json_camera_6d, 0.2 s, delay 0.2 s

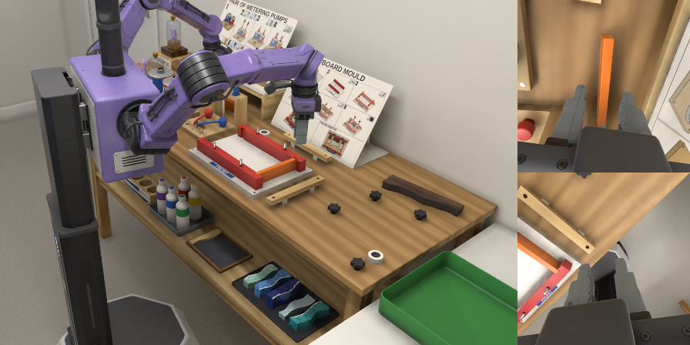R 111 -96 1531, -4 86 51, 6 51 -86, 26. L -173 -375 2266, 5 83 56, 80 -37 48, 39. Base. Camera 958, 4 -86 -51
{"right": {"position": [0.111, -0.096, 1.531], "rotation": [0.998, 0.002, 0.070, 0.059, 0.512, -0.857], "gripper": 0.026}, "left": {"position": [-0.173, -0.375, 2.266], "rotation": [-0.604, -0.425, 0.674, 0.796, -0.370, 0.479], "gripper": 0.039}, "base": [0.000, 0.000, 0.000]}

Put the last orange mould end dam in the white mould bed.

{"right": {"position": [0.111, -0.096, 1.531], "rotation": [0.997, 0.003, 0.071, 0.059, 0.511, -0.857], "gripper": 0.026}, "left": {"position": [-0.176, -0.362, 2.295], "rotation": [-0.683, -0.396, 0.613, 0.727, -0.439, 0.527], "gripper": 0.039}, "base": [0.000, 0.000, 0.000]}
